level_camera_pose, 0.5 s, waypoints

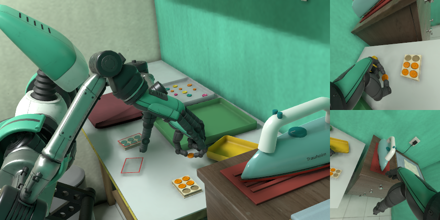R -36 424 766, 0 100 -1, 100 0 9, 96, tips 15 -12 123, 21 106 124, 4 106 125, -13 107 122, -28 104 102. L 6 656 1086, -1 100 1, -93 -2 36, 9, tips 18 -30 107, 18 -63 108, 7 -44 64, -10 -41 58, -21 -41 52. Base. Camera 1505, -5 41 91, 99 11 0
R491606441500600499600500509096t500500500i500500500m500500500r500500500l500500500 L501664522499600501407498536009t500500500i500500500m500500500r500500500l500500500 B500500500

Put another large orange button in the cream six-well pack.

L502668497499600501409499542000t500497498i501504498l500501501
